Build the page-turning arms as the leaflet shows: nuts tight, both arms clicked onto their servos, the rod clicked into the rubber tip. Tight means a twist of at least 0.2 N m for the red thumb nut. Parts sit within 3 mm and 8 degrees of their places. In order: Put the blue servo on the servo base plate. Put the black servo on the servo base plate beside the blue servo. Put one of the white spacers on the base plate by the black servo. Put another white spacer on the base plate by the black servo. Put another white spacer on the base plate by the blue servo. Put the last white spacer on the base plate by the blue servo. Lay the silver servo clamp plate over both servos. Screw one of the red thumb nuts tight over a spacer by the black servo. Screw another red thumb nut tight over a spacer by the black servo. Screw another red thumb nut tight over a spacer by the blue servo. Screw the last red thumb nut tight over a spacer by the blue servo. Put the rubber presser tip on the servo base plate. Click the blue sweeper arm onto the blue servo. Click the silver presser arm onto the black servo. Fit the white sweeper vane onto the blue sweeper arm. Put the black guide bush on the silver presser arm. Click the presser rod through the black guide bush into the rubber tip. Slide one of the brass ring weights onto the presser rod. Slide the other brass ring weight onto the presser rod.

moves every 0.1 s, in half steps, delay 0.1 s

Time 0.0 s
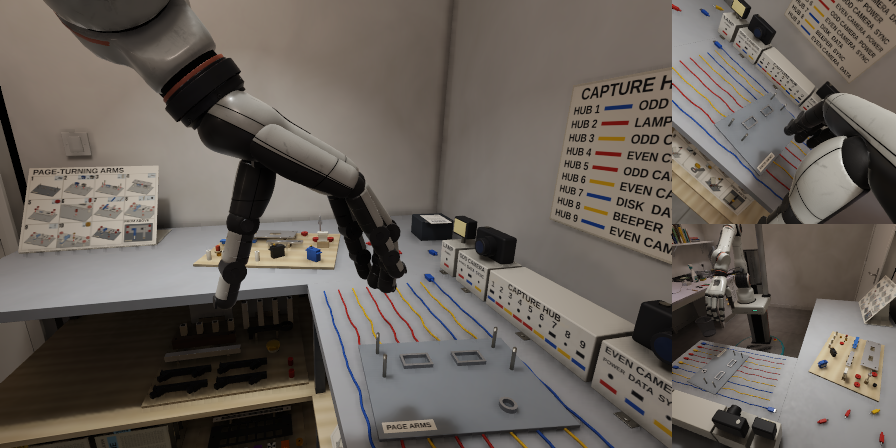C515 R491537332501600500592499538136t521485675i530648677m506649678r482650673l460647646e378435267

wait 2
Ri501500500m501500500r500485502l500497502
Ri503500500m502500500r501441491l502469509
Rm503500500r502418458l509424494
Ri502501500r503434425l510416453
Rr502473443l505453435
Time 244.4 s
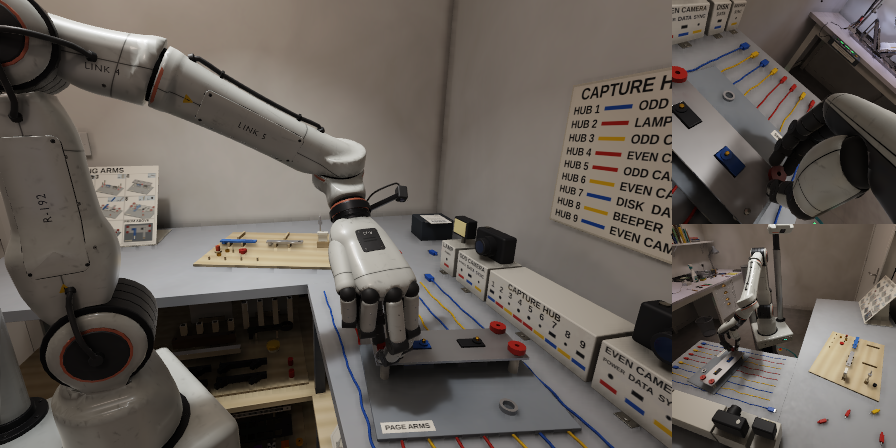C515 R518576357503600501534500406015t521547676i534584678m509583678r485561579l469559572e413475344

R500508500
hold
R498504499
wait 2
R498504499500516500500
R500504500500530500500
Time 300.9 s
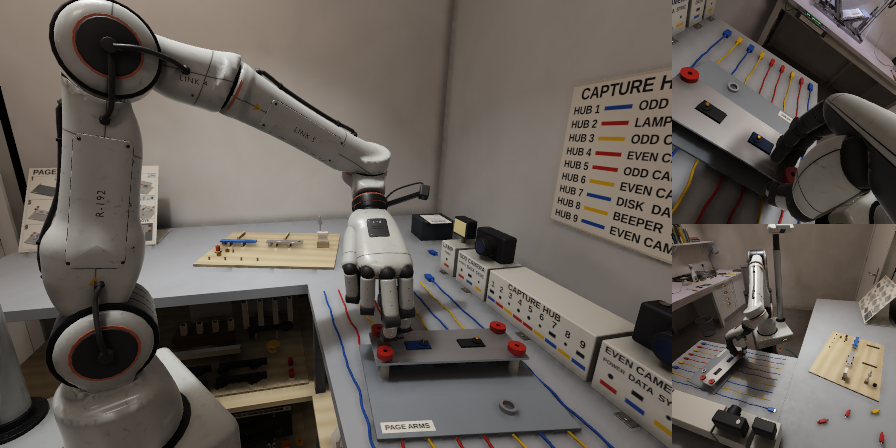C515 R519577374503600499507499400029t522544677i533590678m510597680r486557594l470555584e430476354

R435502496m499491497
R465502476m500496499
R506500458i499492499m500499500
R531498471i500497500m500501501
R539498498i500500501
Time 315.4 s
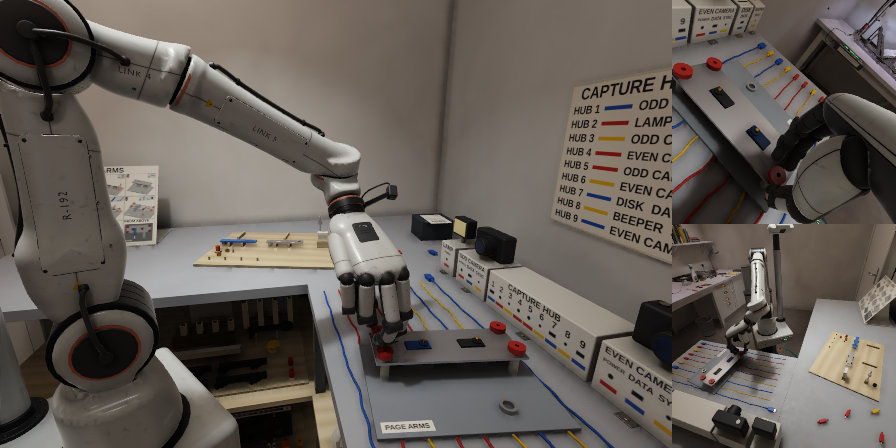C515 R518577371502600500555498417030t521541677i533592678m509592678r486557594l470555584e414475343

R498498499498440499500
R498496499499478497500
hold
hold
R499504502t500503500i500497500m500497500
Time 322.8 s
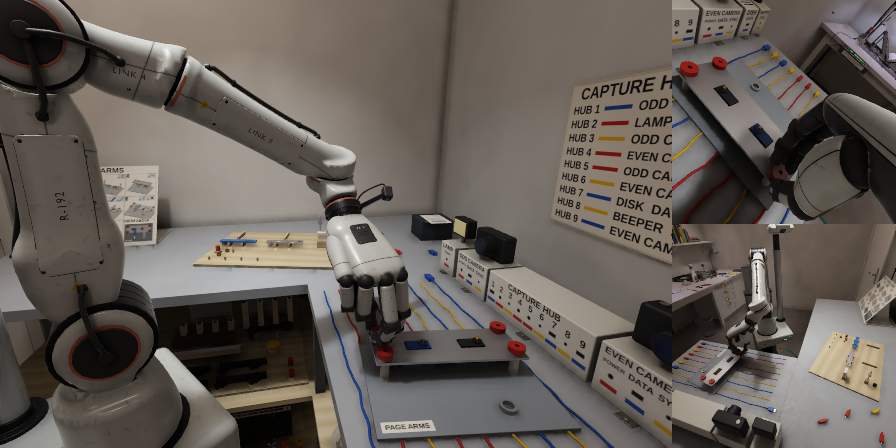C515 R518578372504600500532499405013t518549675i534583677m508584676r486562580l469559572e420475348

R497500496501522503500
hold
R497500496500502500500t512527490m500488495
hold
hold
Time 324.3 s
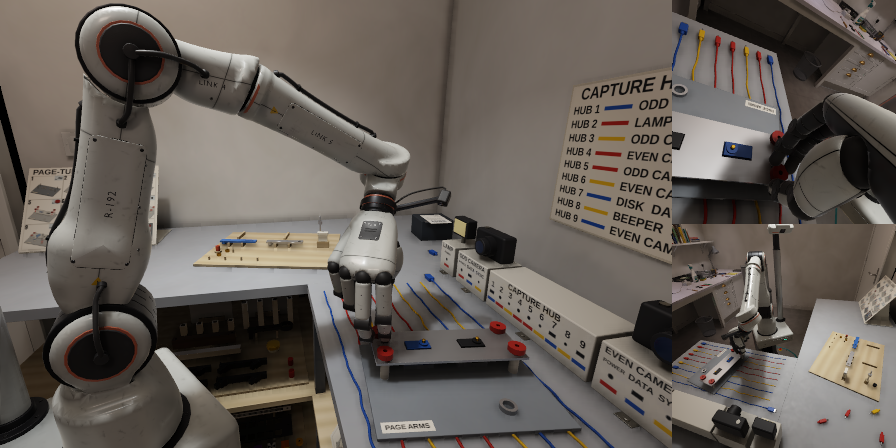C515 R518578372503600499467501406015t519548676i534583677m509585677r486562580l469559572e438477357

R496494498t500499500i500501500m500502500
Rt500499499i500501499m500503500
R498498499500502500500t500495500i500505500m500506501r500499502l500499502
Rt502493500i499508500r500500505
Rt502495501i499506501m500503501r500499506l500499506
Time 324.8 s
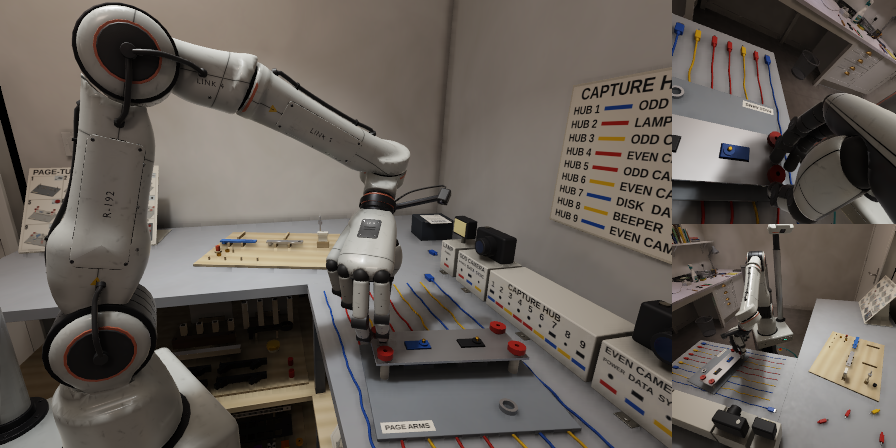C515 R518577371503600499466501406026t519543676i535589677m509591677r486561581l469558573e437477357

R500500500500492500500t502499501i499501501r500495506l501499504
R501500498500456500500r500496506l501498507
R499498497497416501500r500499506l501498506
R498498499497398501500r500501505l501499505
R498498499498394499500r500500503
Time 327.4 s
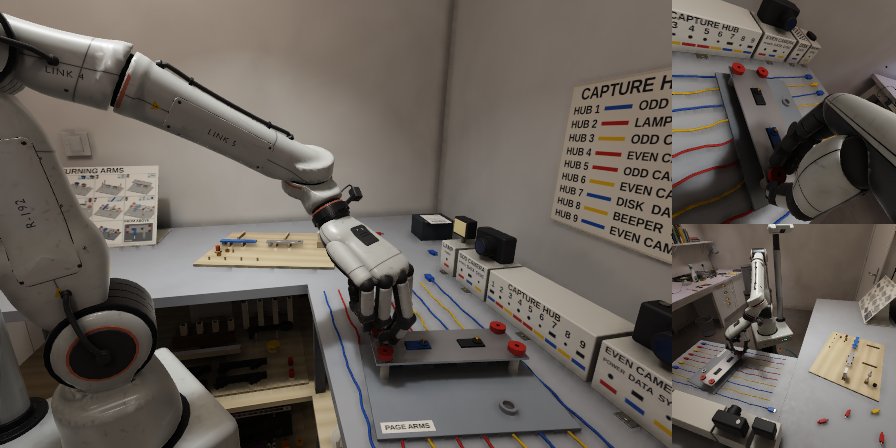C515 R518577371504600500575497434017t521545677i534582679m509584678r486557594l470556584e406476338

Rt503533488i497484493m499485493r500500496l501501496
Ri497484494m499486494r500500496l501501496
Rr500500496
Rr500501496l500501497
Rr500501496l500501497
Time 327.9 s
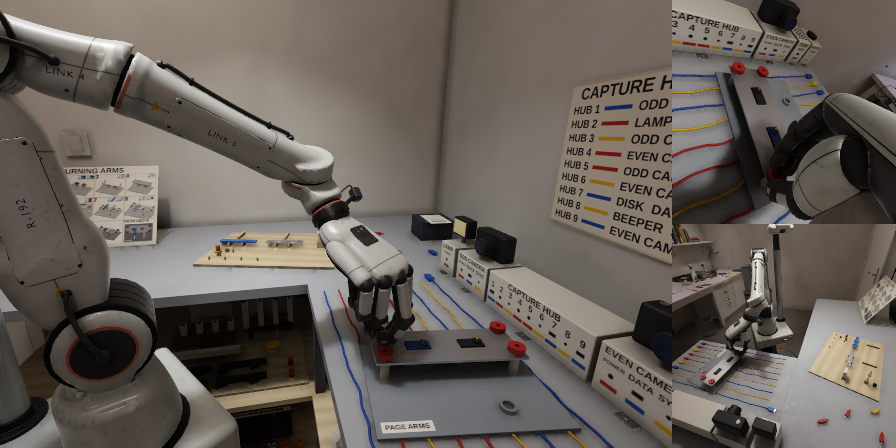C515 R518577371503600500575497434014t522547676i534582678m509583677r486557587l470557578e406476338

hold
R500504500500506500500r499501496l500501497
R500504500502544501500
R500502500502576501500
R500502500501558503500i496483494r500502498l500501498
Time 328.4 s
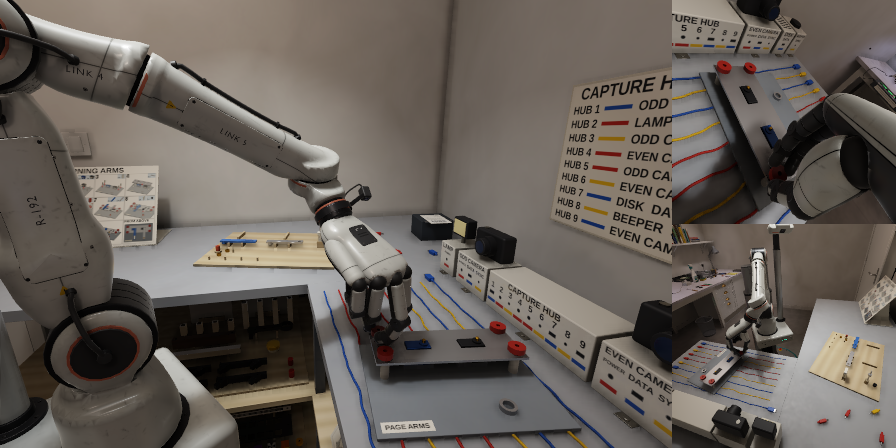C515 R518577372504600500559498419013t519548676i534581678m508582677r486558581l469559574e409476340

R499502497501524503500
R497502496t510530489i496486494m499485493r500502499
hold
Rt509523493i497489496m500488495
R495498497t503508498i499496499m500496499
R496496498t500499500i501500500m500501500r500499500
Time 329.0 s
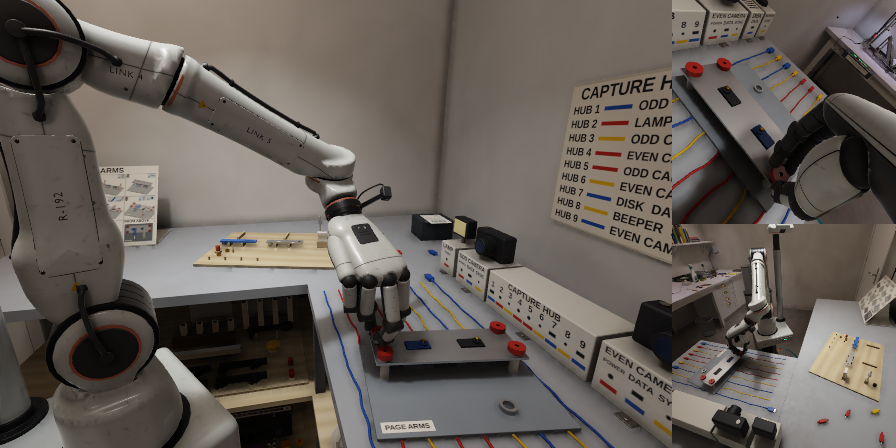C515 R518578372504600500544498410012t515548676i534580678m508583677r486560580l469559572e417475345

R497496496t500499500i500501500m500501500
Rt500498500i500501500m500501500
Rt500498500i499502500m500502500
Rt501495500i500506500m500505500r500500502l500499502
Rt504493500i500513500m500507500r500497504l501496504
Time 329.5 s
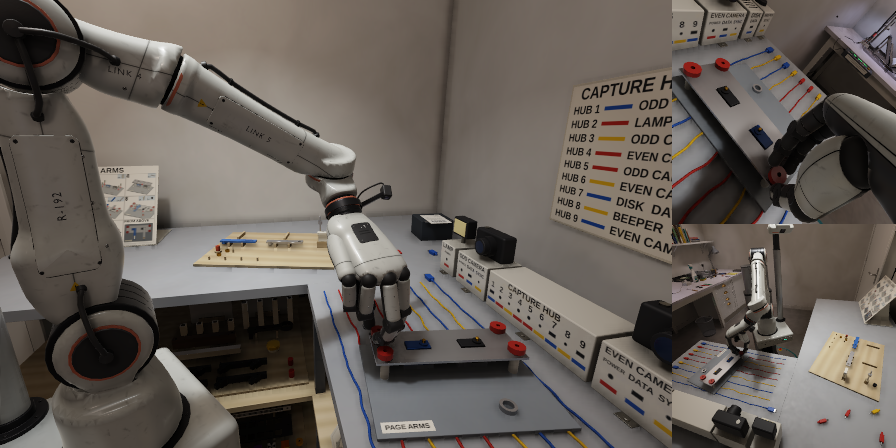C515 R518577371503600500544498410019t515544676i535583678m508586678r486559580l469559572e417475345

Rt505496500i499511499r500498508l500499506
Ri499505499m501505500r500499506l501499504
R500500500500480500500t502502501i499498500m501503501r500500504l501499507
R500500500497438501500r500500503
R498500499498426499500r500500503l501499505
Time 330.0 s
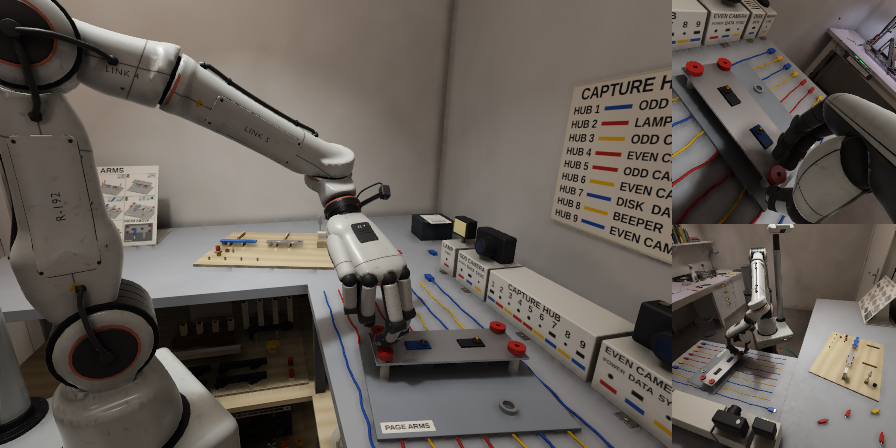C515 R518577372503600500549498413033t520539676i534594678m509592677r486557588l470556580e415475344

R498498499499456497500r500500503
Rm500499500r500500503
R500498500
hold
R500500500t501502500m500499500
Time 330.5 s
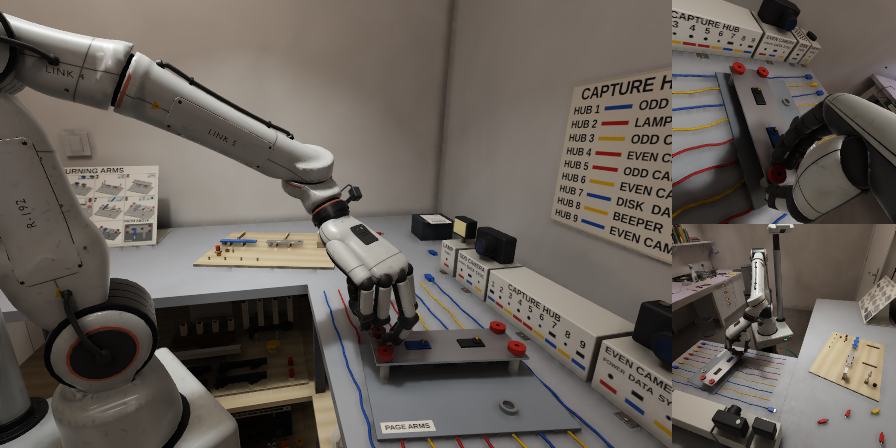C515 R518577371503600499575497434031t521541677i533592678m509592678r486557593l470555585e405476338

R500506500t501508498i500497499m500497499l500501499
R500506500t501502500i500499500m500498500l500501500
R500504500t500504499i500499500m500498499
Rt501510497i500496499m499496498r499501497l500500497
Rt502517495i499493498m499493497r500500496l501500496
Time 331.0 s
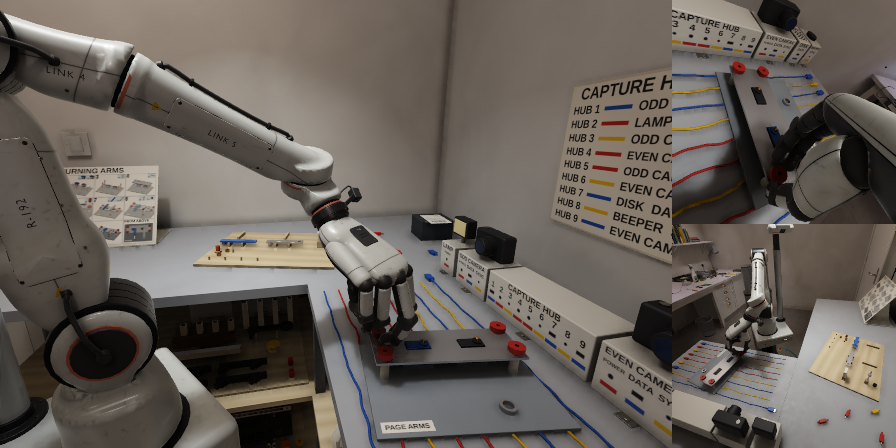C515 R518578371504600499575497434024t521545676i533591678m509589677r486557593l470556584e406476338

Rt501514496m500495498r500500496l501501496
Rt502518495i499495499m500495499r500500496l501501496
Rt503527490i499491497m500490496r500500496
Rr500501496l500501497
Rt502528490i499489497m499488496r500501496l500501497
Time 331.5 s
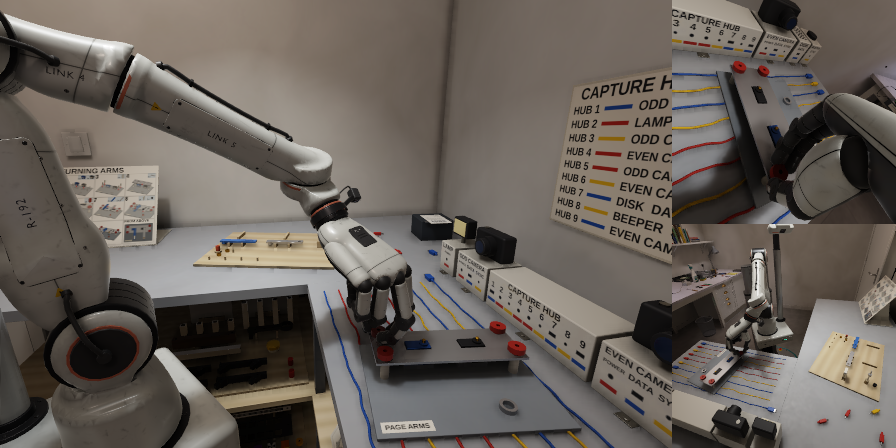C515 R517578372504600499575497434015t522549675i533586676m509585676r486557586l470557578e406476338

Rr500501496l500501497
Rr499501497l500501497
Rt502528489m500491496r499501497l500501497
R504500497502520501500
R504500497502562501500r500502499
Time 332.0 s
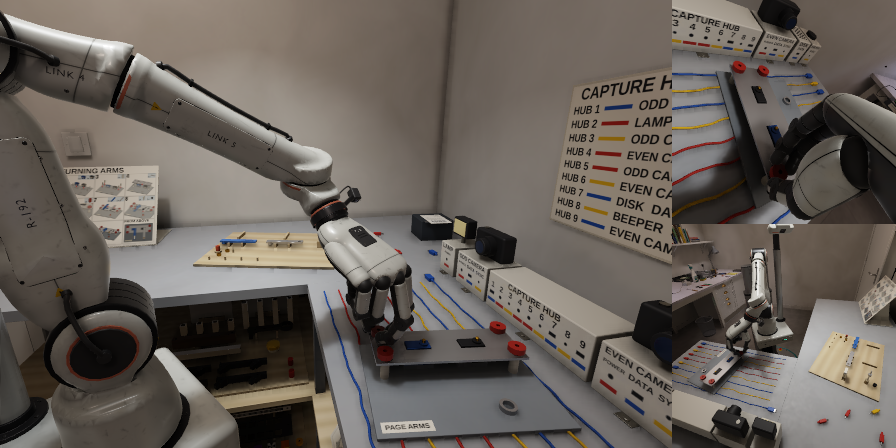C515 R517578372504600500574497433014t522549675i534585677m508584676r486559580l469559573e406476338

R504500497502574501500
R501500498500542500500
R500500496499512502500t508527490i498492497m500489495r499501499
hold
Rt510527490
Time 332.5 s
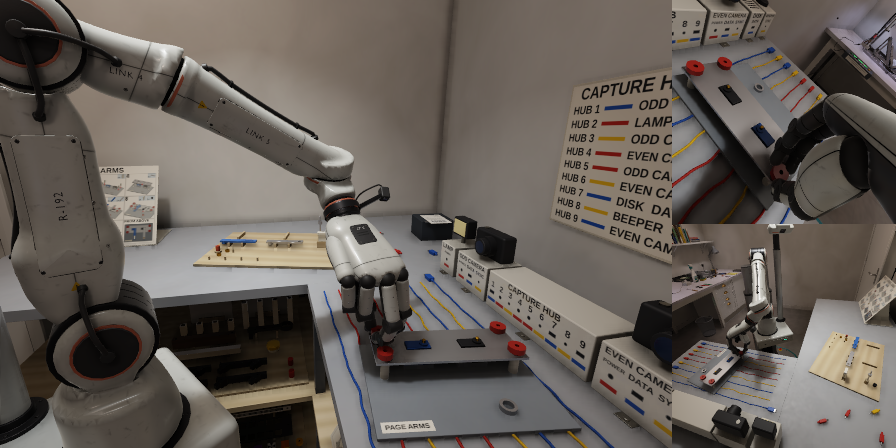C515 R518578372504600499544498410013t516550675i534584676m508585676r486560580l469559572e417475345

R500500496502522501500
R500500496503564499500t511528490i497492497
R498500495502576501500
R497500496501546503500t513528490
hold
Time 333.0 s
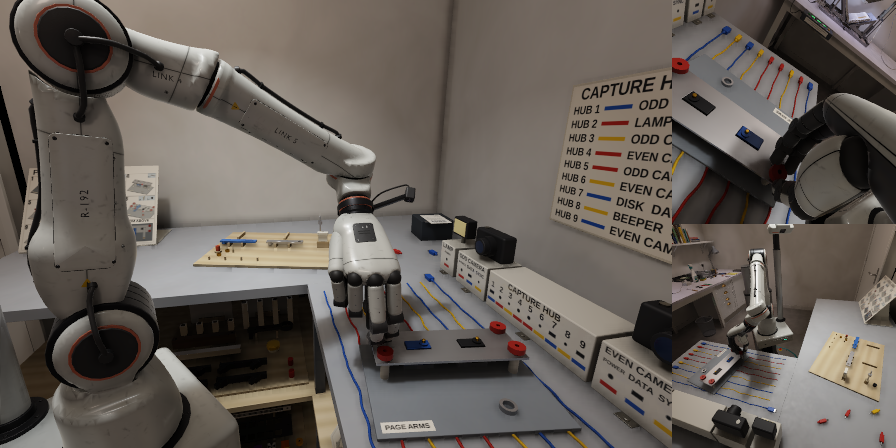C515 R517578372504600500508499400012t515551675i533585677m508583675r485561579l469559572e426475351

Rt514527490i498488496m500492496
hold
R502500496502522501500t515527490i497488496
R504498497503564499500
R504498497503574499500
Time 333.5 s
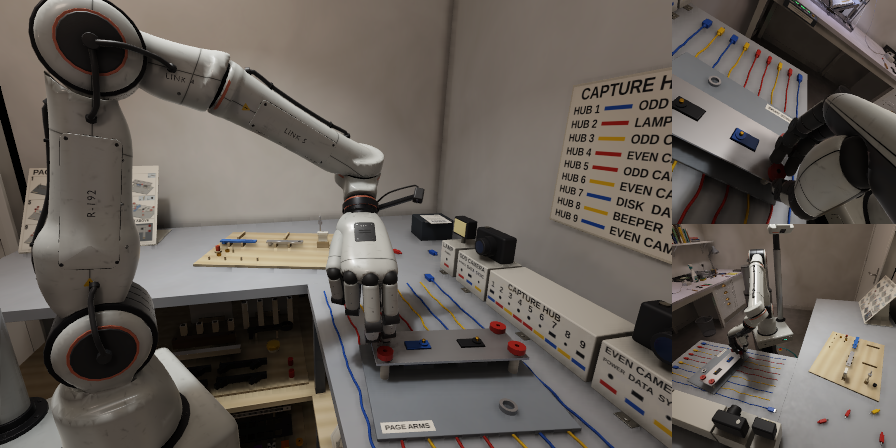C515 R517578372503600500493500400011t516551675i534586677m509581674r485561579l469559572e429476353

R504500497502544501500t518527489i497487495m499495498
hold
Rt521527489
hold
R505498496503522499500t522527489i497485495
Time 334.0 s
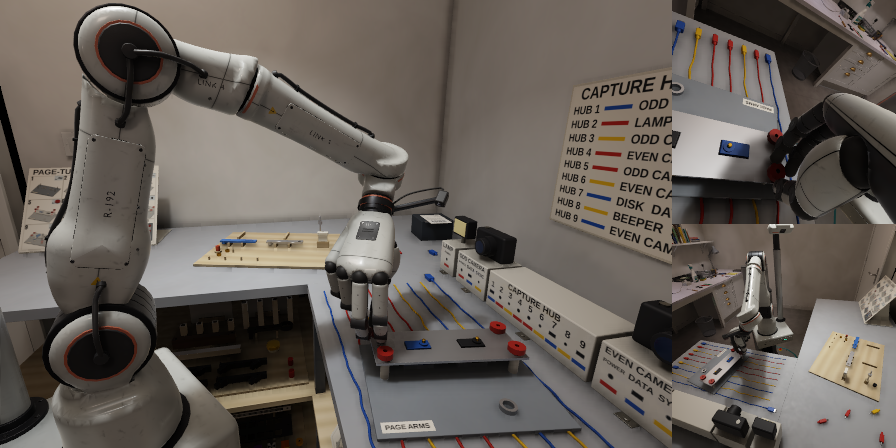C515 R517578372503600499467500406010t514552674i534587677m508580674r485561579l469559572e437477357

R505498496503564499500
R507498495503576499500i497484495m500499500
R508498493502544501500t508525491i498488497m500499500
R503500490502514501500
Rt505524491i497486495m500497498
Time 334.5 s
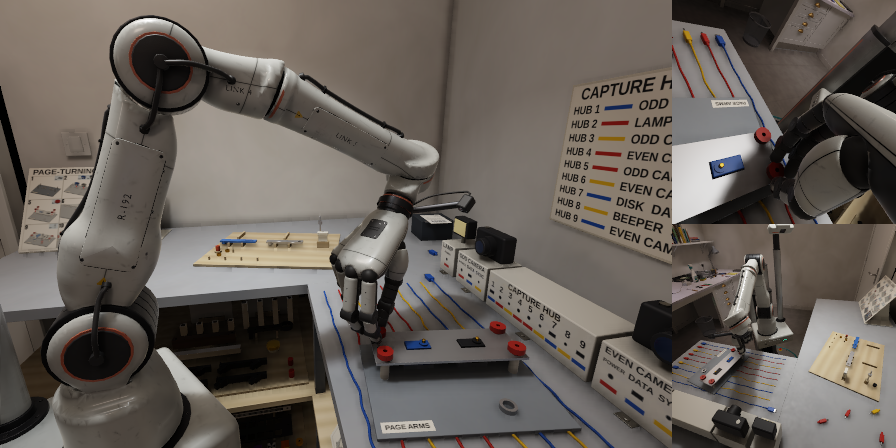C515 R517578373503600499432501426009t517553674i534588677m508577673r485561579l469559572e445479359

hold
R501498494t504513496i498493498m500498499
R501494494t501501500i500499500m500500501
Rt500499500i500501500m500501500
R501494494t501499500i500502500m500502500
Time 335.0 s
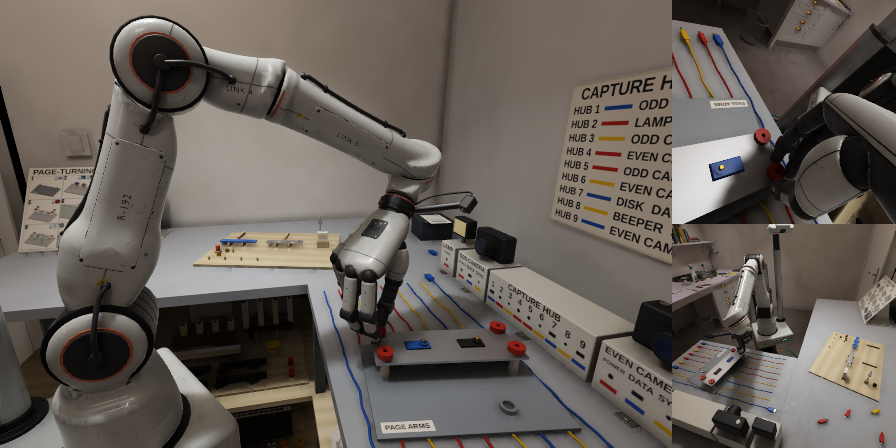C515 R517577372503600500432502427011t515551675i534588678m507577674r485561579l469559572e446480359

Rt501500499i500503500m500503500
Rt501499499i500503500m500503500
Rt503493500i500505500m501510502r500498503l500499502
Rt506490502i500503501m501513504r500497509l501497508
Rt506491502r500500507l500499506
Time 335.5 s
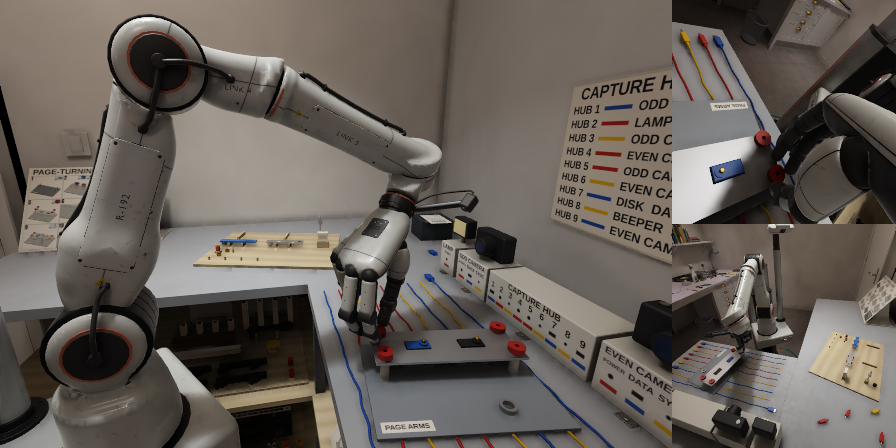C515 R518577372503600500432502427024t517545675i534593677m508586675r485559581l469558574e445479359

R498498499t503499501i499499500m501503502r500499510l501498509
R498478499t501505501i499494500m501497501
R497456501500498500500
R482448518500488500500t500501500i500499500m500499500
R462454539500478500500t500510497i500495498m500495498r500500498l501500498
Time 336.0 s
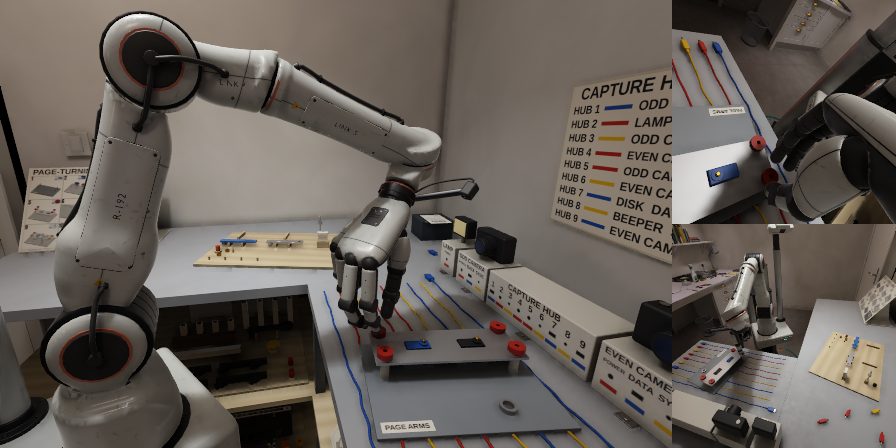C515 R516569373503600500435502424025t522544677i533589678m509590678r486557593l469555584e442478358

R447468556500470500500t500501500i500499500m500498500r500500501l501500500
R439484561499466502500r500500501
R439494563499462502500
R438500565500462500500
R436502564502464501500
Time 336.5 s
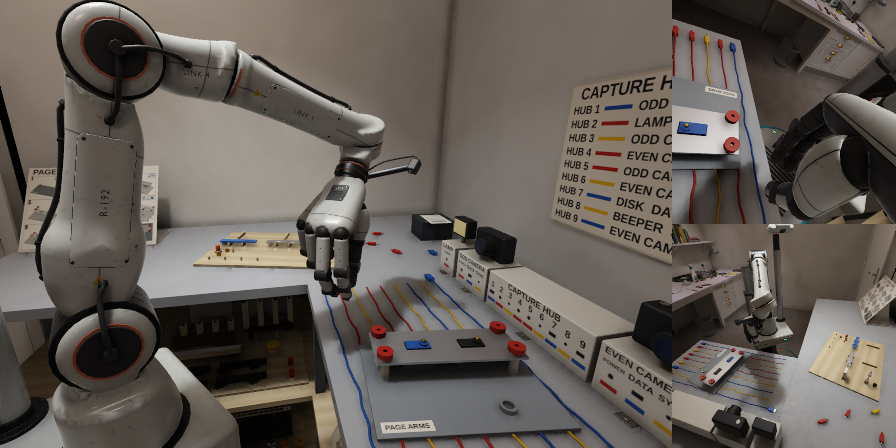C515 R500565390504600500463501407022t522545677i533588678m509588678r486557594l470555584e430476356

R436502564501464503500
R439500563501464503500
R439502563501464503500
R440502564503462504500
R438502565503462504500
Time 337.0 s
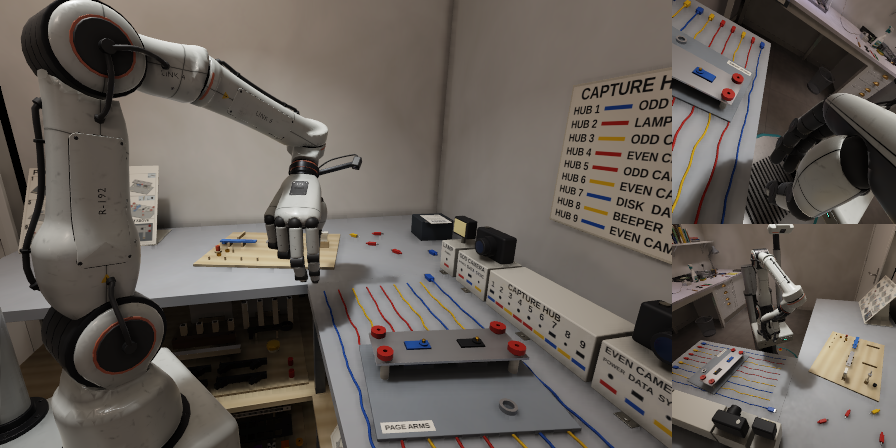C515 R484566406503600500494500400022t522545677i533588678m509588678r486557594l470555584e425475355

R439500563501464503500
R440500564502464501500
R439500566504462502500
R439502563503462504500
R440502564501464503500
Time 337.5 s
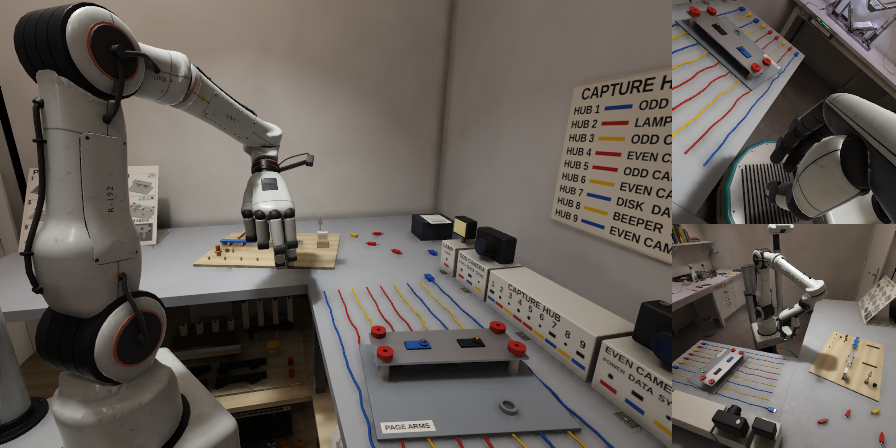C515 R467566424502600501530500404022t522545677i533588678m509588678r486557594l470555584e423475357

R439502566501464503500
R440500564503464504500
R440500564504462502500
R440500564504462502500
R439502566503462504500
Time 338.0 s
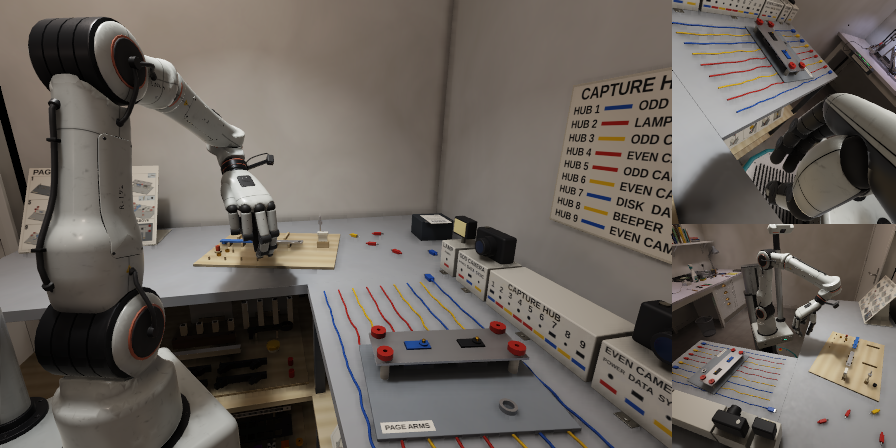C515 R450567442501600500561499421022t522545677i533588678m509588678r486557594l470555584e421476364

R441502567501462503500
R439500566502464501500
R439500566504462502500
R442500565503462504500
R442500565503464504500
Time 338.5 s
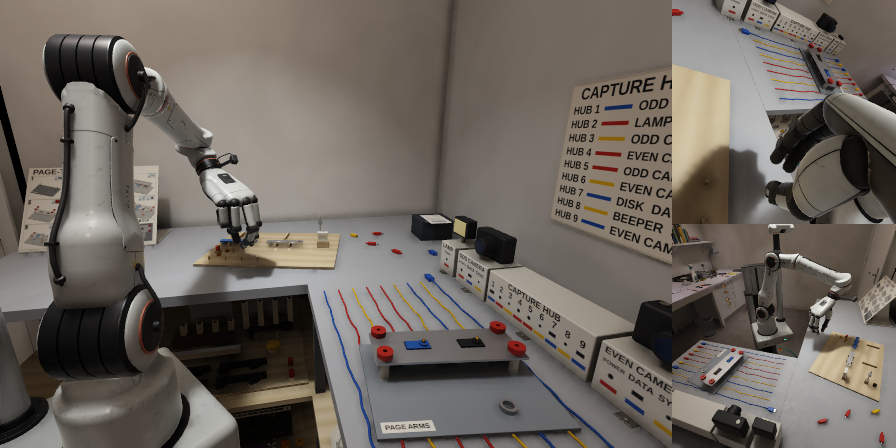C515 R431567462501600500587499450022t522545677i533588678m509588678r486557594l470555584e415479375

R439500566504462502500
R439502566502462501500
R441502567502462501500
R441502567504462502500
R441502567504462502500
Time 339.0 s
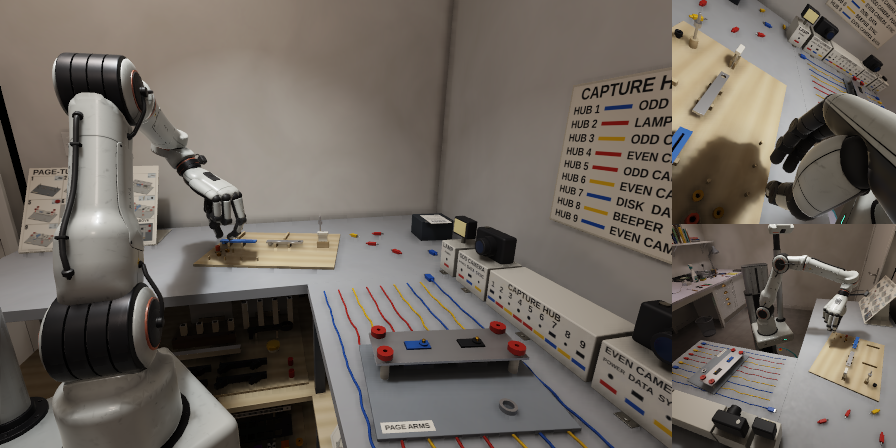C515 R415568478501600499598499480022t522545677i533588678m509588678r486557594l470555584e410482382

R444510561503464504500
R448518559503468504500
R460528547504474502500
R472536533504480502500
R487526516504490502500
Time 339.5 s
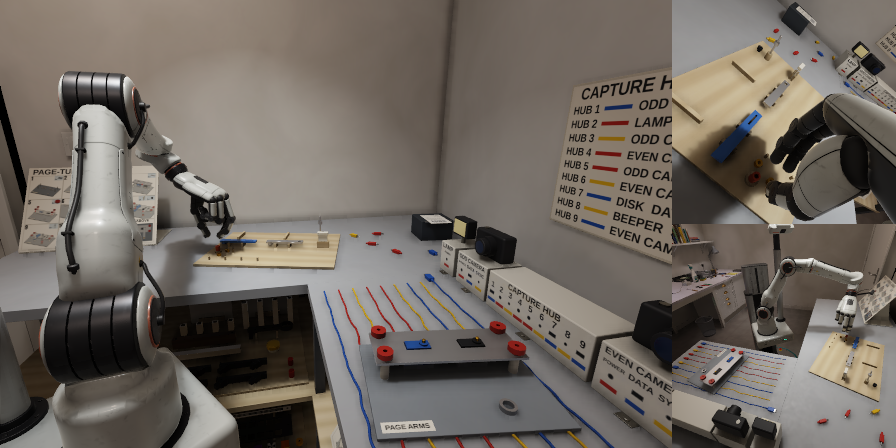C515 R400573493501600499599499510022t522545677i533588678m509588678r486557594l470555584e404487390

R499508506
hold
hold
hold
hold
hold
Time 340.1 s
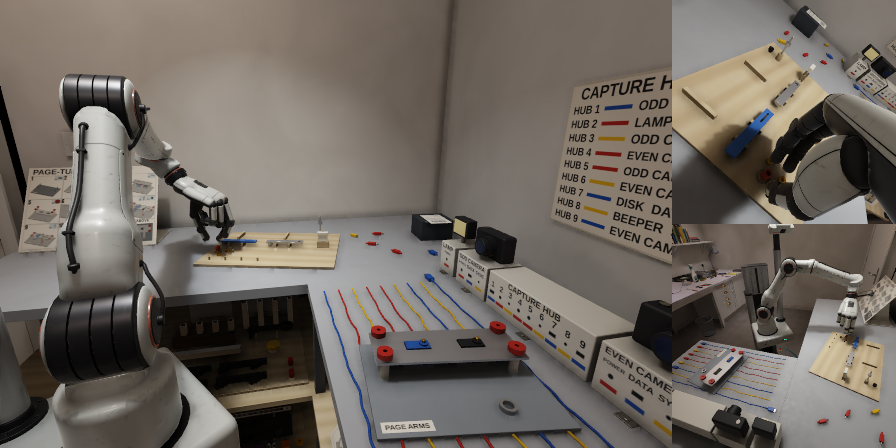C515 R399576495500600500599500512022t522545677i533588678m509588678r486557594l470555584e403488391

R504498497
hold
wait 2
R503514504
R505530507
R504536505
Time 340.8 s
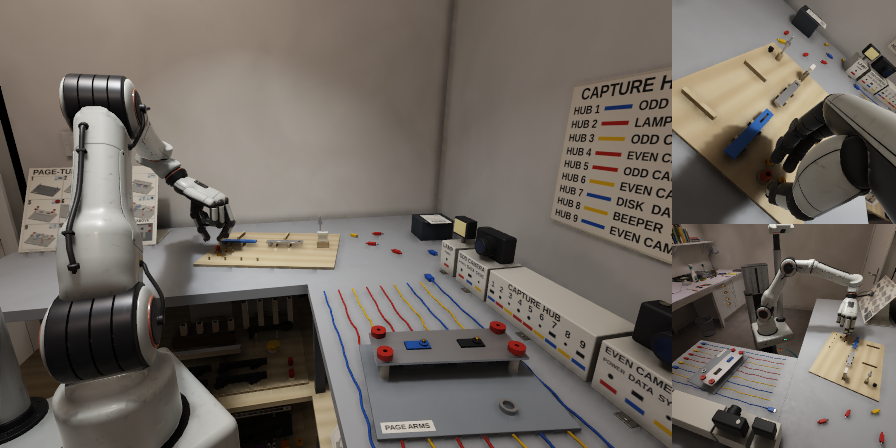C515 R400577495500600500599500512022t522545677i533588678m509588678r486557594l470555584e403488391

R503530499
R501516498
R501504498
hold
hold
Rt500505500i500494500m500495500
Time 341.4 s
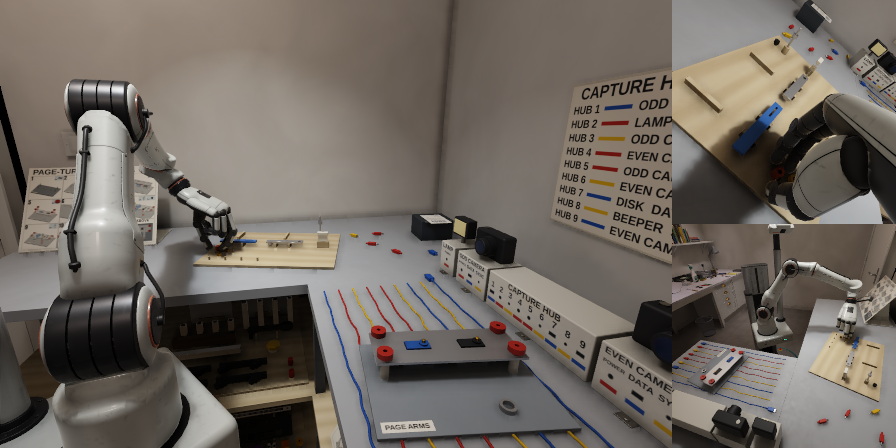C515 R400584496500600500599500512022t522545677i533588678m509588678r486557594l470555584e403490393

hold
Rt500505500i500494500m500495500
Rt500505500i500494500m500495500
Rt500505500i500494500m500495500
Rt500505500i500493500m500495500
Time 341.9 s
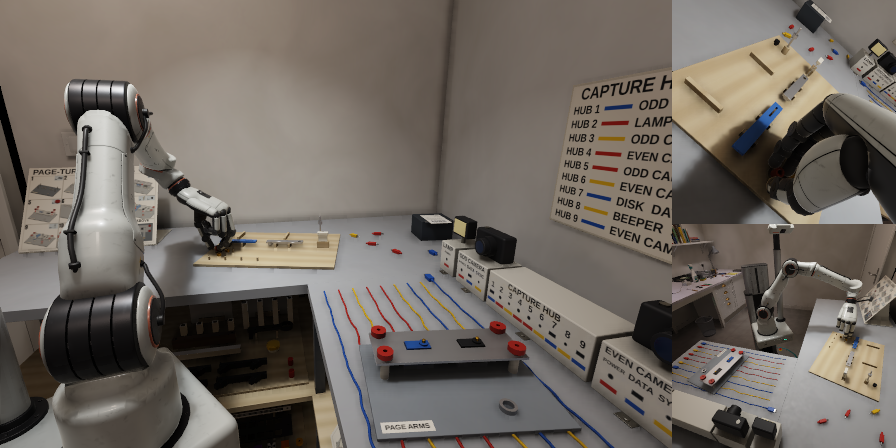C515 R400584496500600500599500512008t522551677i534580679m509581678r486557594l470555584e403490393

Rt500502499i500498499m500499499
Rt500506497i499497498m500498498r500500498l500501498
Rt500510496i499497497m499496497r500500496l501500496
Ri499496498r500500496l501501496
Rr500500496l501501496
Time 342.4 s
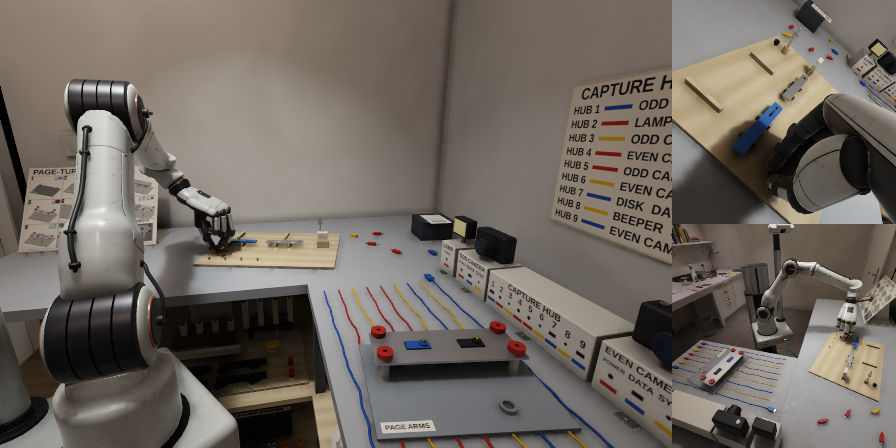C515 R400584496500600500599500512003t522554676i534577678m509579677r486557592l470556582e403490393

Rt501508498i499495499r500500496l501501496
Rr500501496l500501497
Rr500501496l500501497
Rr500501496l500501497
R501486498
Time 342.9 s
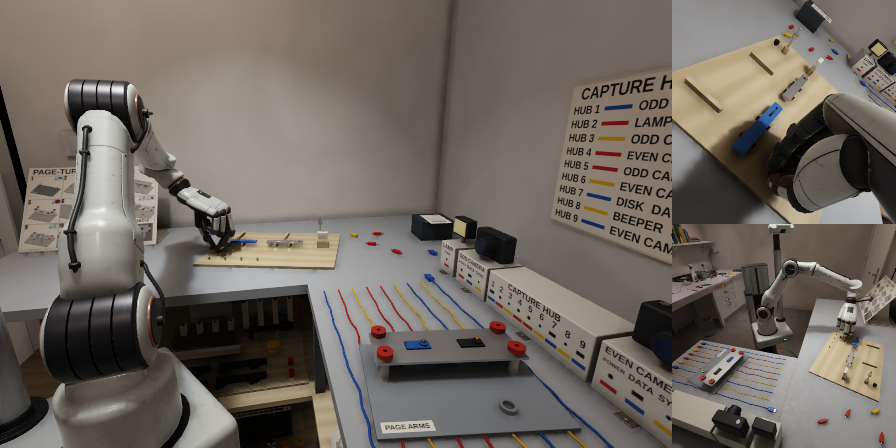C515 R400584496500600500599500512002t522555676i534577678m508579677r486558585l470558576e403490393

R504464497i498495498r500501497l500501497
R519448489500506500500
R543448477500516500500m500496499r499502498
R567460465500524500500t500506498
R584474458500530500500t500507497i499495498r499502499
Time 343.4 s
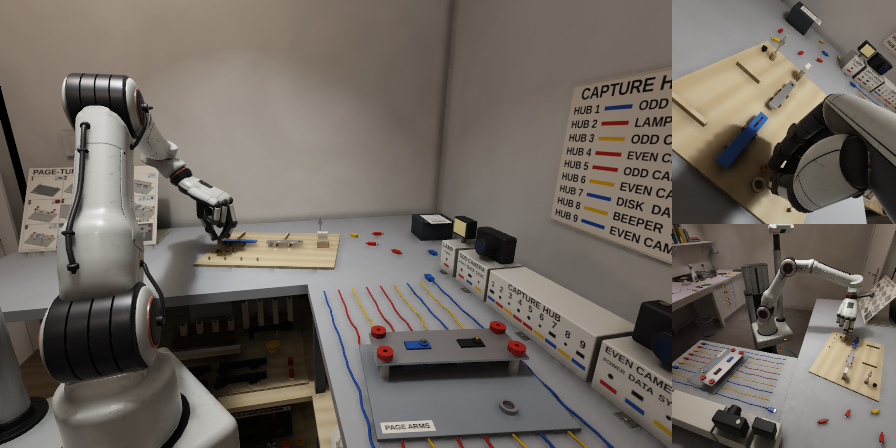C515 R405575494500600500600500507002t522555676i533577678m508579677r486559580l469559572e405487390

R593486454498534499500t500508498m500496498
R597496451498536499500
R601500448498536499500r500501499
R601500448498538499500
R601498448498538499500
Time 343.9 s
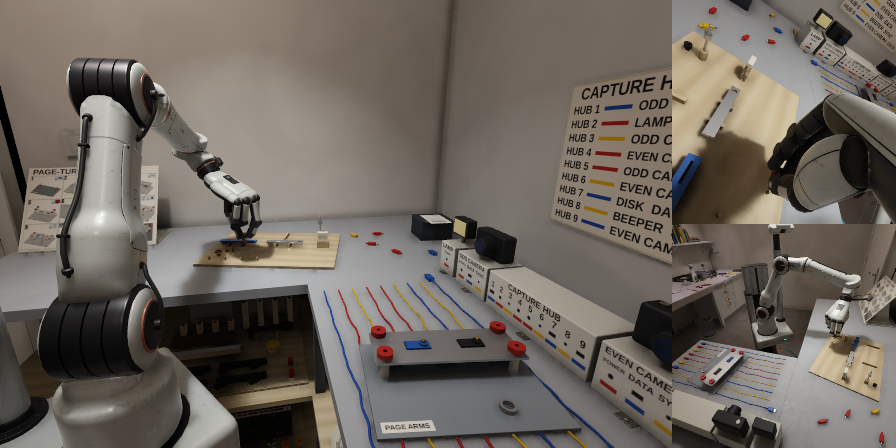C515 R430571482499600501597501476001t522555676i534577678m508578677r485561580l469559572e414483384

R601500448496536498500
R601500448497536496500
R599502447497538496500
R598500445498538499500
R596500444498538499500
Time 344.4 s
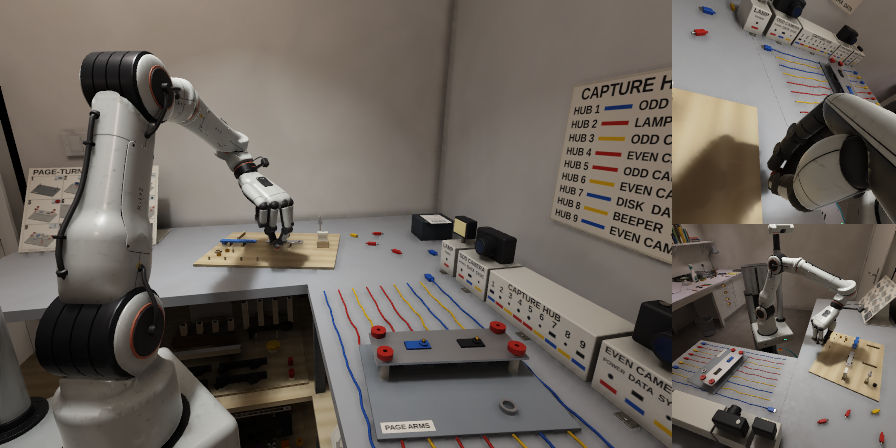C515 R458571468499600501583501444001t522555676i534577678m508578677r486561579l469559572e422482381

R596500439498538499500
R594500436498538499500
R590498434497538496500
R587498430497538496500
R587500428498538499500
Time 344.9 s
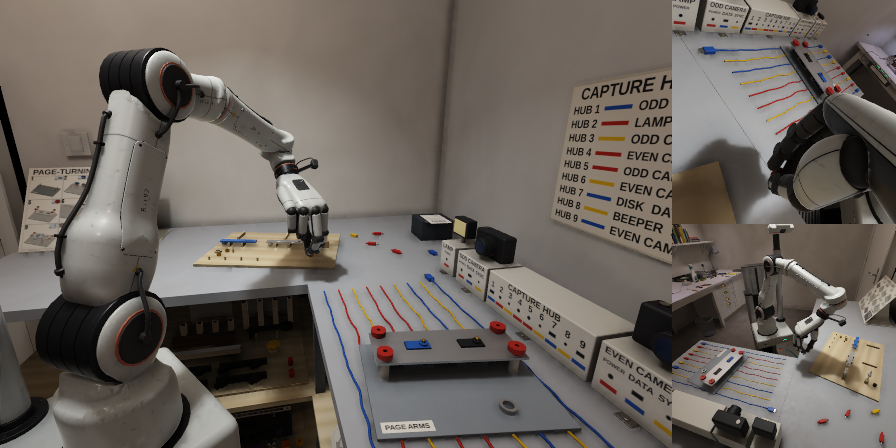C515 R484571452499600501558501419001t522555676i534577678m508578677r486561579l469559572e430482380

R583500426498538499500
R580500422498538499500
R578500418498538499500
R575500415498538499500
R571500415496538498500
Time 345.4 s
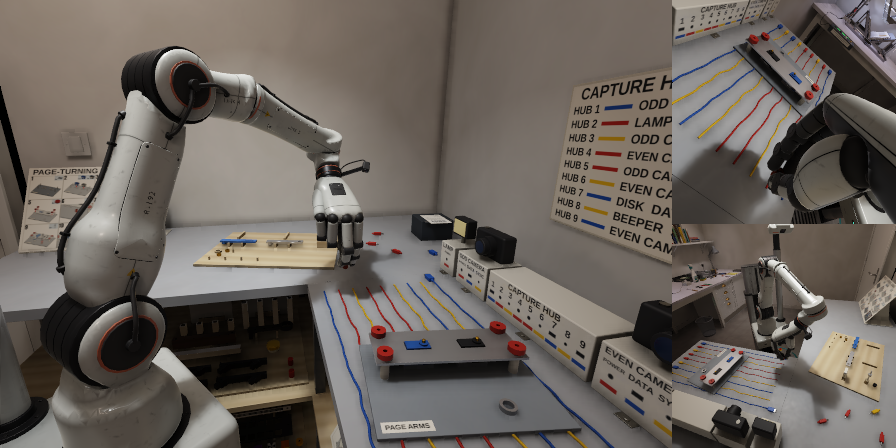C515 R509571430499600501522501403001t522555676i534577678m508578677r486561579l469559572e441482376

R570498412496538498500
R567500409498538499500
R564500407498536499500
R560500405498536499500t499508497
R556498405498536499500
